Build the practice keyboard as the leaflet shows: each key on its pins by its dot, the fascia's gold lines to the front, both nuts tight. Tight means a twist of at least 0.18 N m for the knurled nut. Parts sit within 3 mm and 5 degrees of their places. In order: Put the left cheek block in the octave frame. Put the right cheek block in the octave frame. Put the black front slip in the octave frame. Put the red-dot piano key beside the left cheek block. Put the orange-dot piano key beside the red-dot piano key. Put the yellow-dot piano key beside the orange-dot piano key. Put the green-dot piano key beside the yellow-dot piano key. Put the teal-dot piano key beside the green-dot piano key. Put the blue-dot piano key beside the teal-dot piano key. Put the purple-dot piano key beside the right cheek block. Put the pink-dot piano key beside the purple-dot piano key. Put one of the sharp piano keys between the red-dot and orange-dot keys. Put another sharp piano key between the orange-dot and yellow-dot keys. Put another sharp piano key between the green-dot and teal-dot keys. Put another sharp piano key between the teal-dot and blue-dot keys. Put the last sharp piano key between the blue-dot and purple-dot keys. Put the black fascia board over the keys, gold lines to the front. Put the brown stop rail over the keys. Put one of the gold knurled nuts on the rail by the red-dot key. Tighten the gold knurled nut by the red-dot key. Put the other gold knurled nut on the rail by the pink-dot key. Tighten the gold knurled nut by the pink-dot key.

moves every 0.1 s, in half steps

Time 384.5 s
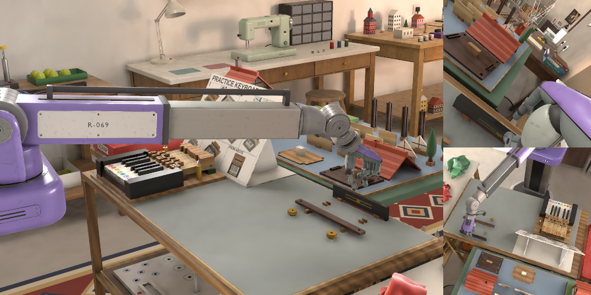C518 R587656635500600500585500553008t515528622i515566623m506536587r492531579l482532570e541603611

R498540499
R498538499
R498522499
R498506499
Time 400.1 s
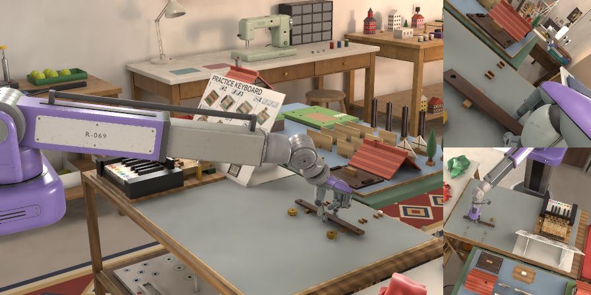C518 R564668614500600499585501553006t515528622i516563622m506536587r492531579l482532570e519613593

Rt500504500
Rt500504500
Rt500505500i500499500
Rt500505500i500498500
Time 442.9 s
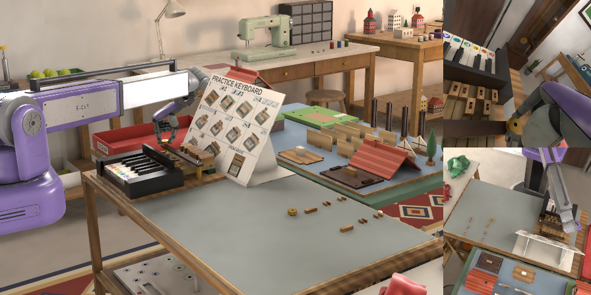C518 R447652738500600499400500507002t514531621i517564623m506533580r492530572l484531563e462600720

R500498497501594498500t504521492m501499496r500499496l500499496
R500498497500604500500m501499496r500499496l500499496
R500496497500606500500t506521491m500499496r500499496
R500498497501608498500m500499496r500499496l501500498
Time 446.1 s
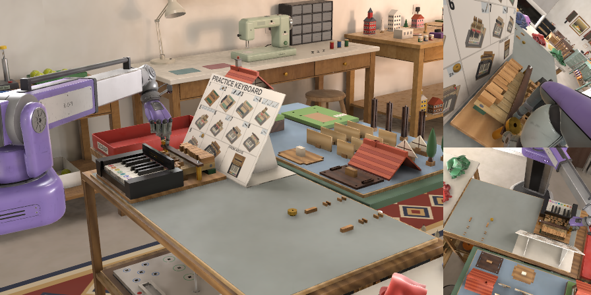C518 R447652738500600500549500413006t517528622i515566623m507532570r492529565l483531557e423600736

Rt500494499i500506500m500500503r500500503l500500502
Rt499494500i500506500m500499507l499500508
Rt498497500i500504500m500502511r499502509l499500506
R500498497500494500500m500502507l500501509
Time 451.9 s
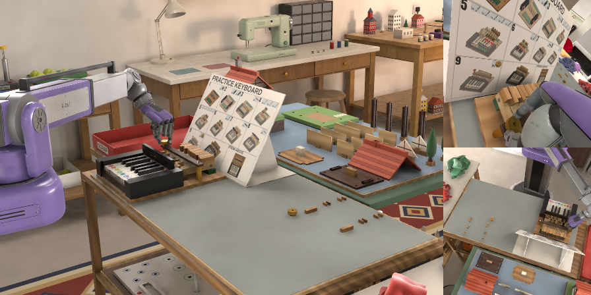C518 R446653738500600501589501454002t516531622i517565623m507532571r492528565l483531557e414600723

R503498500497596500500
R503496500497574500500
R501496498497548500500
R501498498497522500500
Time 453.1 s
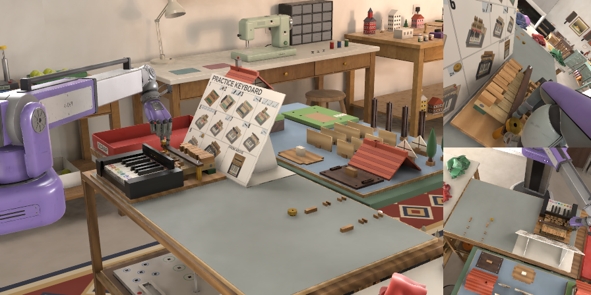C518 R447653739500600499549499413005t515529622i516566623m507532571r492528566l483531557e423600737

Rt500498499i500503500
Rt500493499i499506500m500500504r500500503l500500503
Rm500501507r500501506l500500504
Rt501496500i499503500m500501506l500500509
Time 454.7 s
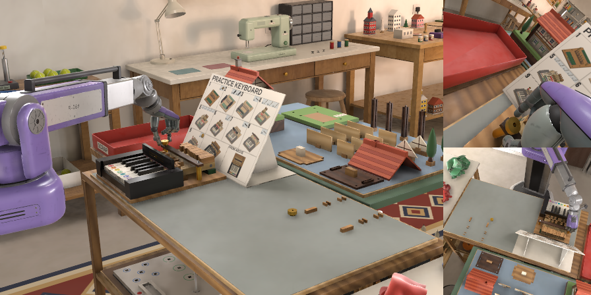C518 R446652738500600498555502584015t515523621i515572623m506536587r491531579l482532570e425598690

R504496498503394503500
R504496498503390503500
R501496498503386503500
R501496498503382503500
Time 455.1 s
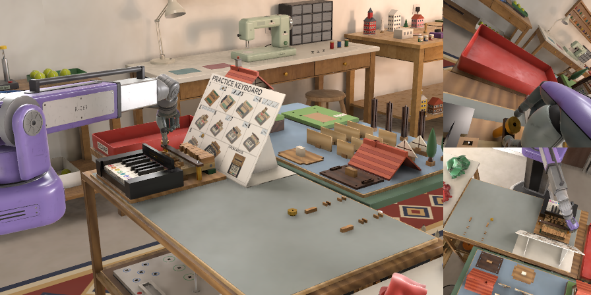C518 R447652738501600498488502599015t515523621i515572623m506536587r491531579l482532570e444599691

R503496500502382504500
R503496500500382503500
R501496498500380503500
R500498500497380503500
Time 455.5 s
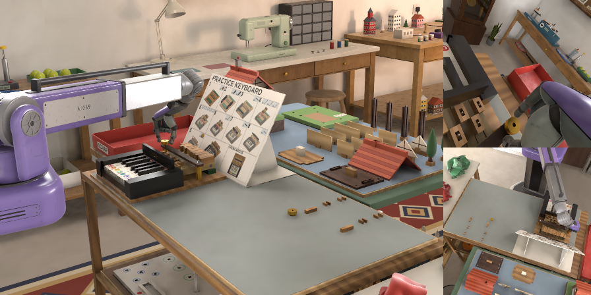C518 R447652738501600501411501545015t515523621i515572623m506536587r491531579l482532570e460599707

R501502498497382503500t500499500i499502500
R501502498497412503500t500502500i499499500
R498500499499460502500t501504501i500497500
R500498497499490502500t500504501
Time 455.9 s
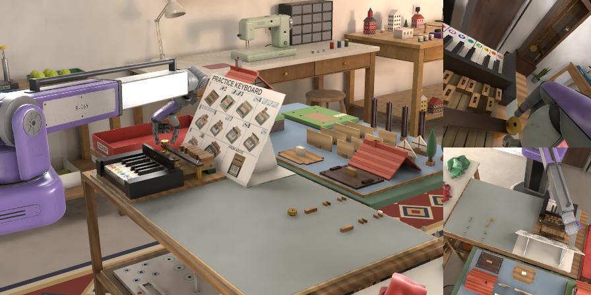C518 R447653739500600500401500486014t515525622i515572623m506536587r491531579l482532570e462600724

Rt500504500i500496500
Rt500505500i500496500
Rt500505500i500496500
Ri501495499
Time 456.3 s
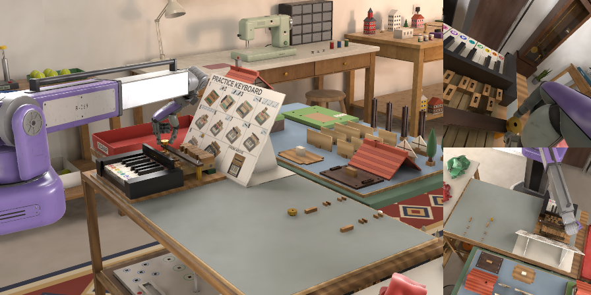C518 R447653738499600500401499485007t515529622i515568623m506536587r491531579l482532570e462600724

Rt500504498i501495499r500500499
Rt501512495i502486497m500499497r500499497l501500498
Rt502520492i503478495m500498496r500499496l501499496
R498496499500514500500t502521492i503477494m500498496r500499496l502499496
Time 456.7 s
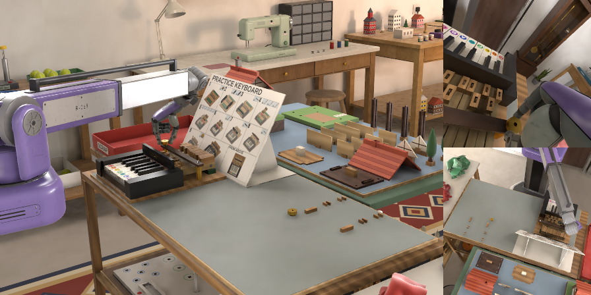C518 R447653738499600500401499486004t515531621i515566623m506535585r491530577l482532568e462600724

R500496497500534500500m500498496r500499496l502499496
R500498497500562497500t502522491m500498496r500499496l501500496
R500498497500588497500i504478493m500499496r500499496l501499496
R500496497501602498500m500499496r500499496l501499496
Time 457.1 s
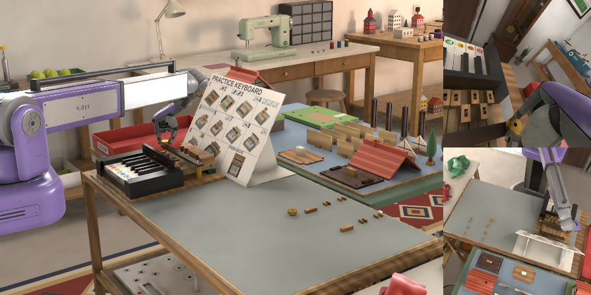C518 R447653738500600499404500528002t514531621i515564623m506533580r491529572l484531563e462600713

R501496498503608500500m501499496r500499496l501500496
R500496497503608500500t505522492m501499496r500499496l500500497
R500496497501608498500i502478494m500499496r500499496
R500496497501608498500t506522491m500499496r500500496l500500498
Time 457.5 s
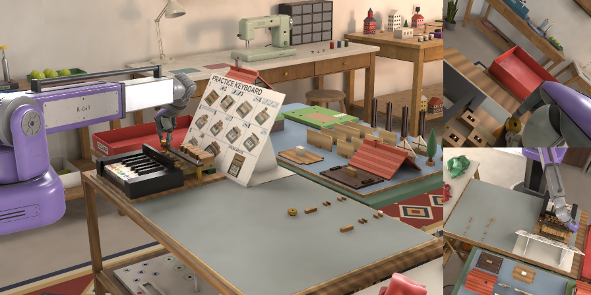C518 R447653738499600499444501583002t513531621i517564623m507532576r492528569l484530559e451600695

R500498497501606498500
R500498497500606497500m500500497r500500497l500501499
R500496497501606496500
R498496496501608496500t506522491i502479494m500501498r500500497
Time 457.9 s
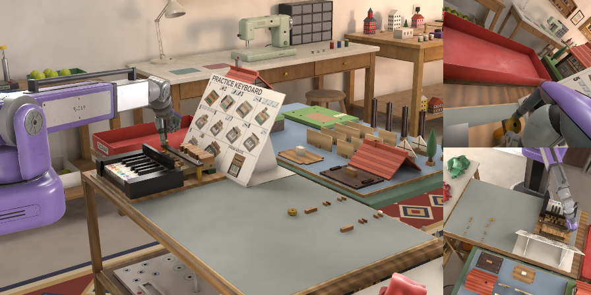C518 R447653739498600499528502596002t514531622i517564623m507531571r492528566l483531556e433599688

R498496496500608497500
R500496497500608497500
R498496499498606496500
R498496499498606496500
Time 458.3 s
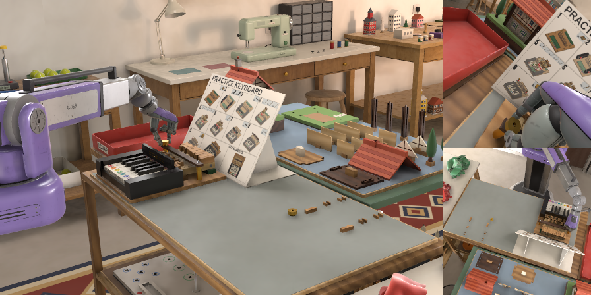C518 R447653738498600500588502548002t515530622i517564623m507532570r492528565l483531556e418599698

R498496499497608497500t506523491r500501498
R498496499497608497500
R498496499497608497500
R500496500497608497500
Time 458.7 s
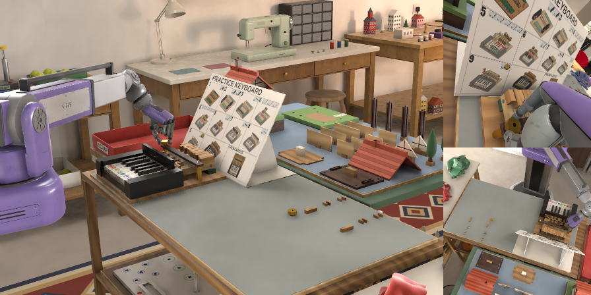C518 R447653738499600501596501471002t516530622i517563623m507532570r492529564l483531556e413600718

R500496500497608500500
R500496500497594500500
R500496500497572500500
R500496500497544500500
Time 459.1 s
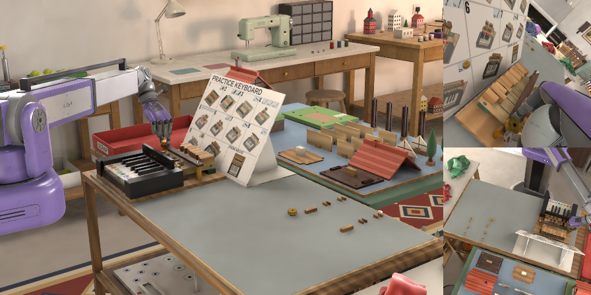C518 R447653738500600501556500417002t515530622i517563623m507532570r492529564l483531556e421600734

R500496500499520502500
hold
R500496500499500502500t507524490i502480494
Rt507523491i502481495
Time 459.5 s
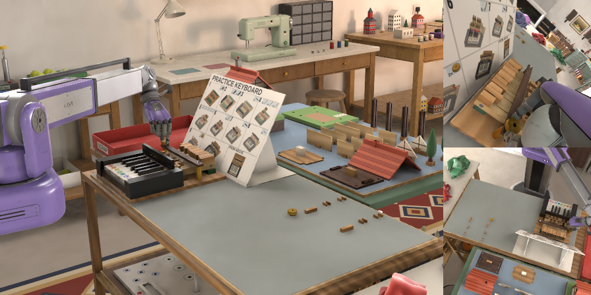C518 R447653738500600500549500413002t515530622i517563623m507532570r492529564l483531556e423600736

Rt503511497i500491498r500500499
Rt499500500i501500500r500501500l499500500
Rt499499500r499500500l499500500
Ri501500500r500500499l501500500
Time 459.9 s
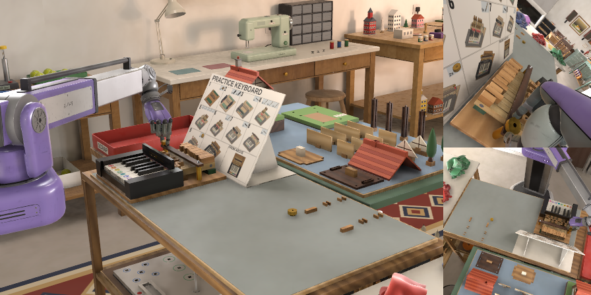C518 R447653738500600500549500413005t515528622i517565623m507532570r492529564l482531556e423600736

Rt501499500i499500500r500499500l501500500
Rt501499500i500501500m500500501r500500501l501500501
Rt501495499i500505500m500500503r500500502l500500502
Rt500495500i499507500m500500506r500501505l500500505
Rm500502510r500501505l500500509
Ri499502500m500501508l500501510
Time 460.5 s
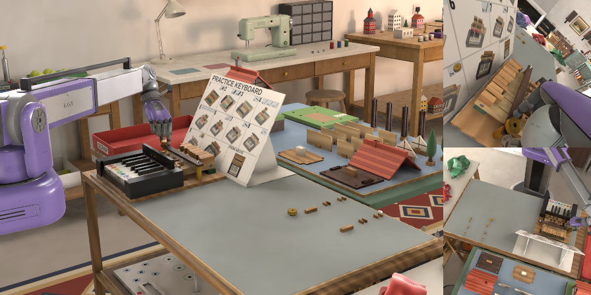C518 R447652739499600500549500413013t515524622i516572623m507532576r492529569l483531560e423600737

Ri499500500m499503509r499501503l500500505
Rm499503506r499501503
R500496497500470500500t500501500m499503505r499501503l500501502
R500492497500424500500i500499500r500501503
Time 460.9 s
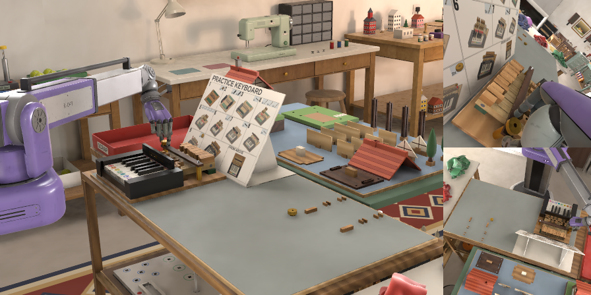C518 R447652739499600499556500417016t515523622i515572623m506536585r491531574l482531566e422600735

R500492497503396500500r500501503l500501502
R500494497503386500500l500501502
R500496497501384498500r500500502l500500504
R498498496501384498500
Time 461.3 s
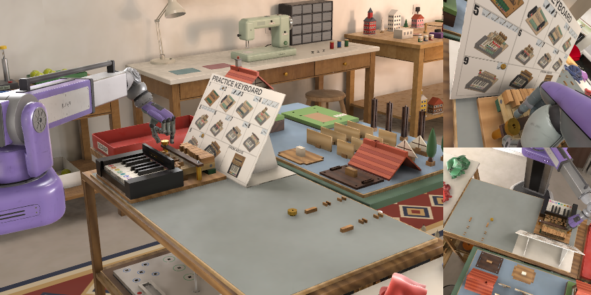C518 R447652739499600499599501483015t515524622i515571623m506536586r491531577l482532568e413599716

R498498496503384500500
R500498497503382500500
R500496497503386500500
R501496496504388501500
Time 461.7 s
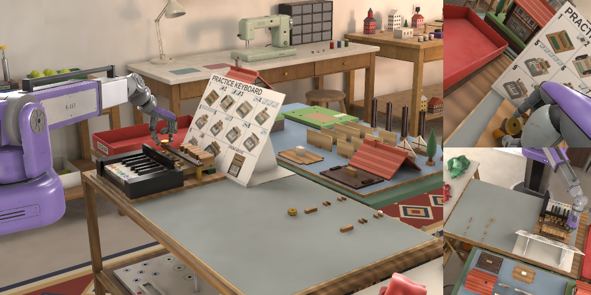C518 R446652739499600498584502555015t515524622i515571623m506536586r491531578l482532570e419598695

R503496497504390501500
R504496498504390501500
R504496498503390503500
R503496497503388503500
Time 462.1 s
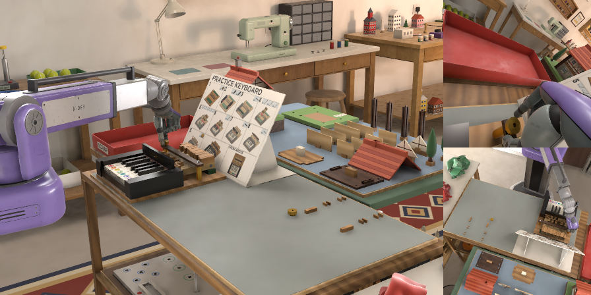C518 R446652738501600498508502600015t515524622i515571623m506536586r491531578l482532570e437599689

R501496498503384503500
R500496500502382504500
R503496500500384503500
R503496500500384503500
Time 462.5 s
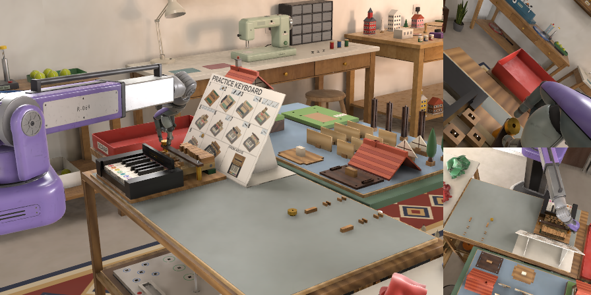C518 R447652738501600500431501572015t515524622i515571623m506536586r491531578l482532570e455599699

R501498498499382504500
R501502498497384503500
R501502498499406502500t500504500i500495500
R500500500499450502500t500505500i500493499
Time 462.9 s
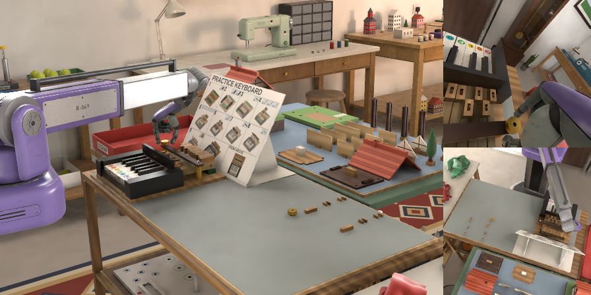C518 R447652739500600500400500501014t515524622i515570623m506536586r491531578l482532570e462600720

R498498499499484502500t500505500i500493499
Rt500505500i500499500
Rt500505500i500502500
Rt501506498i501495499m500500499r500500499l501500500
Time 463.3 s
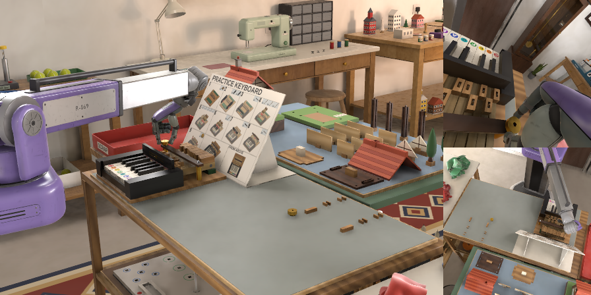C518 R447653739500600500400500494008t515529622i515568623m506536587r491531578l482532570e462600722

Rt501514495i502485497m501498496r500499496l501500497
Rt501515494i502483496l502499496
R498496496500510500500t501513495i502485497m500498496r500499496
R500496497500528500500t502511496i502488497m500498496r500499496l502500496
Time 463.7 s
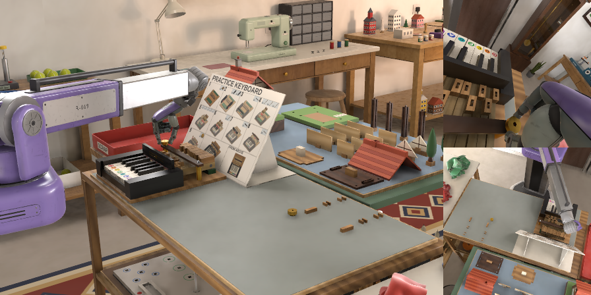C518 R447653739500600500400500499005t514530622i515566623m506534582r492530575l483531566e462600721

R500496497500552500500t502508497i501491498m500498496r500499496l501499496
R500496497500576500500t503511497i502489498m500499496r500499496l501499496
R498496496500592500500t503514495i502486497m500499496r500499496l501499496
R499496494501600498500t503516495i502484497m500499496r500499496l501500497
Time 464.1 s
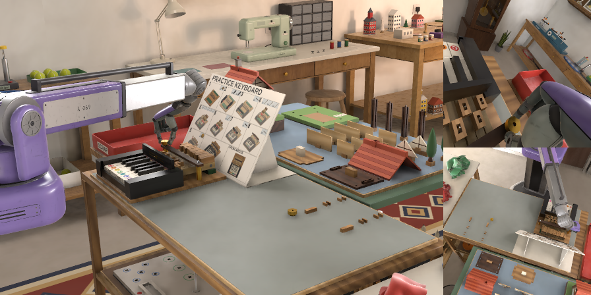C518 R447653739499600499416500554004t514530622i516565623m507533577r492529570l483530561e460600708

R498496496501600498500t503519493i502482495m500499496r500499496l501500497
R498496496501598498500t504520492i503480494m500499496r500499496
R498496496501598498500t505521492i504479494m500499496r500500496l500501498
R498496496501598498500i503480494r500500496
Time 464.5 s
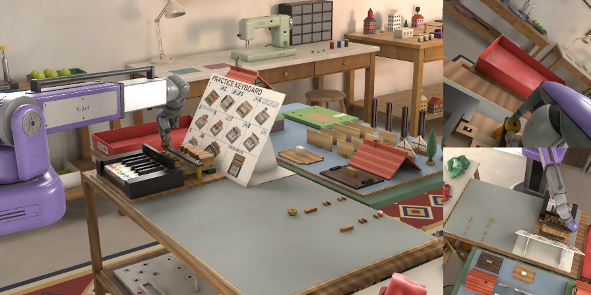C518 R447653739499600498464501593003t513531621i516565622m507532573r492528567l484530558e448599693

R500496497503590497500m500500497l500501499
R498496499503570497500
R498496499503546497500
R498496499501522498500
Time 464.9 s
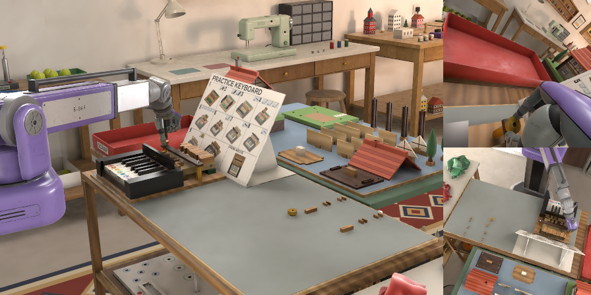C518 R447653738499600500516501599003t514530622i515564622m507532571r492528565l483531557e436599688

hold
hold
Rt506522492m500501499r500501498
hold
hold
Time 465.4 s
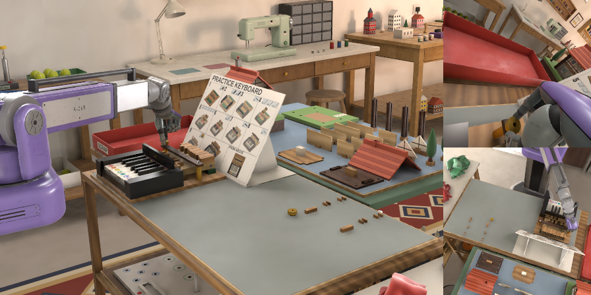C518 R447653739500600500518500598003t514530622i515564622m507533570r492529564l483531557e435599688

R497496497
hold
hold
R498496499500512500500
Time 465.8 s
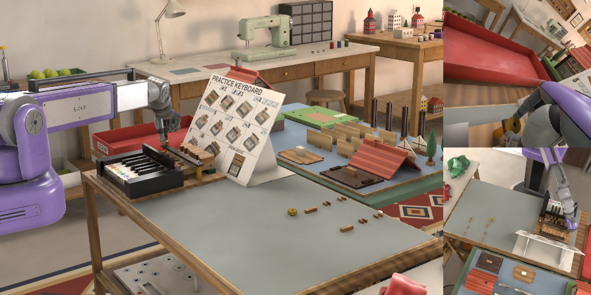C518 R447653738500600500519500598003t515531622i515564622m507533570r492529564l483531556e435599688

R498496499500522500500t506530485i505471489m500500501
R498496499500526500500t507534483i506468487
R498496499500526500500t507535482i506466486
R498494499501526498500m500500499
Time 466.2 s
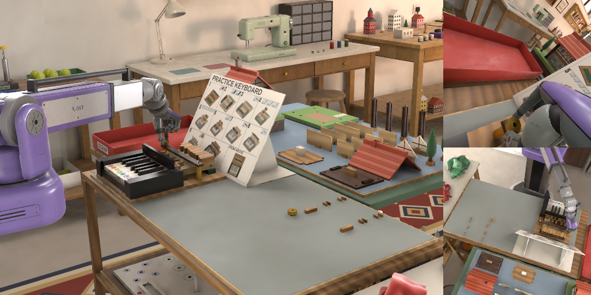C518 R447653739499600500537501593002t514531622i516564622m507533571r492529564l483531556e431599688

R498496499501526498500
R498496499500526500500
R498496499500526500500
R498496499500528500500
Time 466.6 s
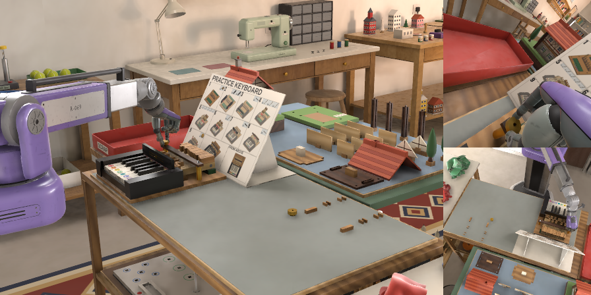C518 R447653739499600500554500584002t513531622i516564622m507533570r492529564l483531556e426599689

R498496499500528500500
R500496497500526500500t510534482
R500496497500526497500
R498496499500526497500
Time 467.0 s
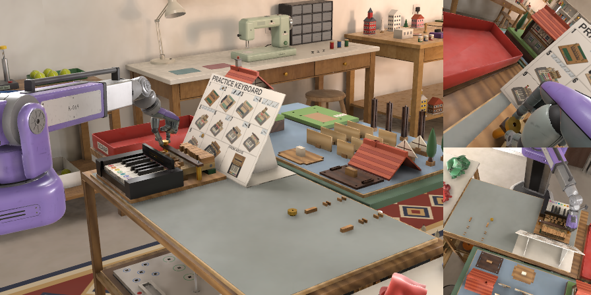C518 R447653738500600500569500572002t515532621i516564622m507533570r492529564l483531556e422599692

R498496499500526500500
R498496499500526500500
R498496499500526500500
R498496499500526500500
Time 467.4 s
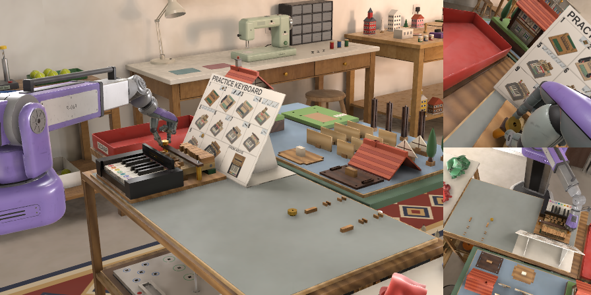C518 R446653738500600500580500560002t515532621i516564623m507533570r492529564l483531556e419599695

R500496500500526500500
R500496500500528500500
R498496499500528500500
R498496499500526500500
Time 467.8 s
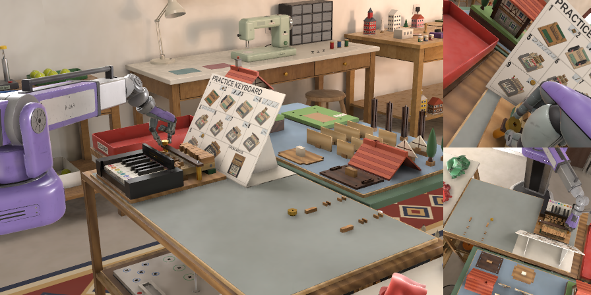C518 R446653738499600500590501543001t515532621i516564623m507533570r492529564l483531556e416599699

R500496500498526499500
R500496500498526499500
R500496497500526500500
R500496497500528500500
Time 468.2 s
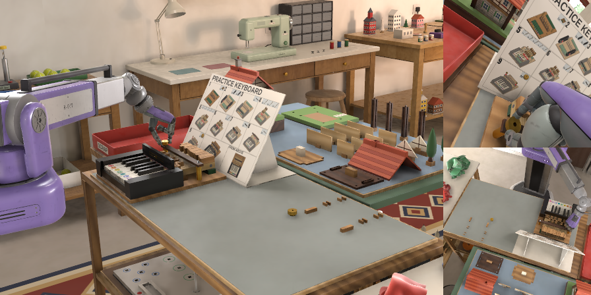C518 R446653738500600500597500526001t515532621i517564623m507533570r492529564l483531556e414599703

R500496500500528500500
R500496500500526500500
R500496497500526500500t510533483
R500496497500526500500
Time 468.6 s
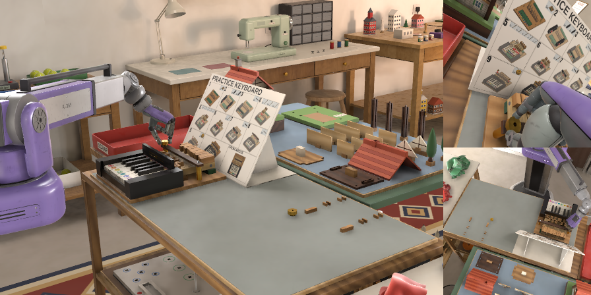C518 R446653739500600500600500504001t514532621i517564623m507533570r492529564l483531556e413599708

R501496498500526500500
R501496498500526500500
R500496497498528499500
R500496497498528499500t511534482i505466486
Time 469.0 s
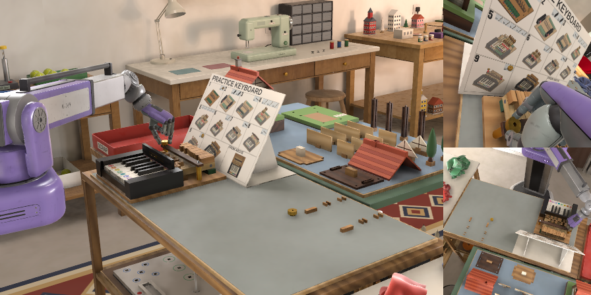C518 R446653738500600500599500485001t514532621i517564623m507533570r492529564l483531556e412600714

R501496498500524500500
R501496498500518500500
R500496497500514500500
R500496497500510500500
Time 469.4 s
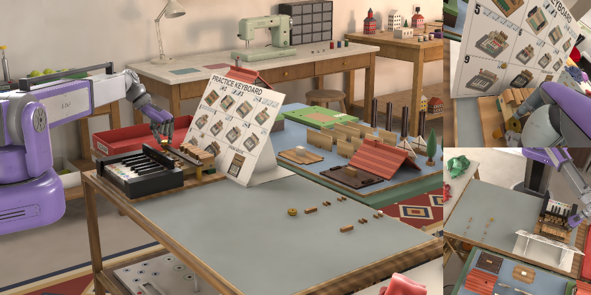C518 R446653738500600500596500474001t514532621i516564623m507533570r492529564l483531556e413600718

R498496499500510500500
R498496499500510500500
R500496497499510502500
R500496497499510502500t513534482
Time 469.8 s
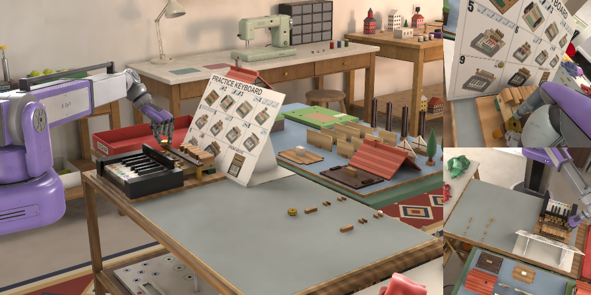C518 R446653738500600499594500467001t514532621i516564623m507533570r492529564l483531556e413600719

R501496498500510500500
R500496497500510500500
R500496497500510500500
R500496497500510500500
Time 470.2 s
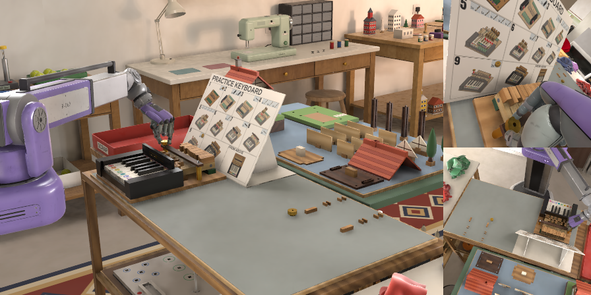C518 R446653738500600499592500461002t515532621i516564623m507533570r492529564l483531556e414600721

R500498497500498500500
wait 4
Rt509524490i503477493
Rt502506498i500495499r500500499
Rt500499500i500501500r500500499
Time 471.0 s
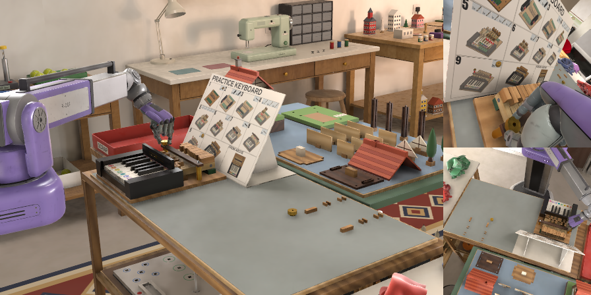C518 R446653738500600499593500463003t515531622i517565623m507533570r492529564l483531556e413600721

Rr499500500
Rt501499500r499500500
Ri500501500r500500499
Rt501497499i500503500r500500499
Rt501491499i500509500m500501507r500500503l500500505
